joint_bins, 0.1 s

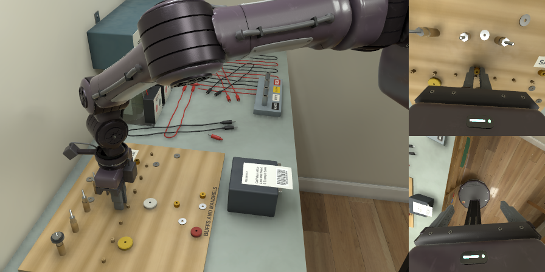R joints 157 23 -123 137 -43 40 -157, 300 -67 323, 0 0 -100, 0 -100 0, 110. L joints 86 100 -122 82 -54 5 139, 250 629 24, 0 0 -100, 90 -43 0, 12. Torso joints 831. Base. Camera -377 631 635, 78 -25 -58, -30 -95 1

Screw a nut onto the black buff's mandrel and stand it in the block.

128 128 128 128 128 127 128 255 142 136 129 130 114 123 129 0 129 128 128 128
